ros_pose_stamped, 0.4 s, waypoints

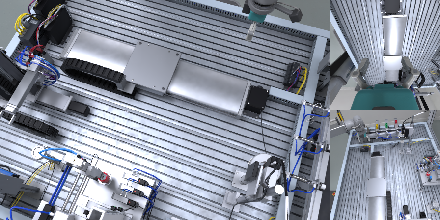R 344 -662 1169, 0 0 -100, 0 -100 0, 70. Camera 312 -1224 1877, -15 32 -94, 94 35 -3
pose: {position: {x: 0.3443, y: -0.6618, z: 1.1689}, orientation: {x: -1.000, y: 0.000, z: 0.000, w: 0.000}}
gripper: {position: 0.0698}

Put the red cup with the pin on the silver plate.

pose: {position: {x: 0.3418, y: -0.6676, z: 1.1687}, orientation: {x: -1.000, y: 0.013, z: -0.006, w: -0.002}}
gripper: {position: 0.0438}
